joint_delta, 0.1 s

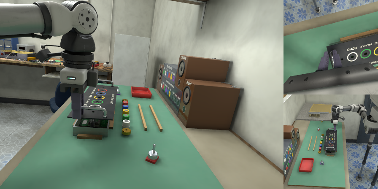R joints 95 95 -72 127 -72 98 -136, 555 -177 88, 1 8 -100, 17 98 8, 15. Torso joints 572. Base. Camera 579 -616 272, 29 92 -27, 95 -27 12

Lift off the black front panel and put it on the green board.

R474502495463496499485485 B500500500
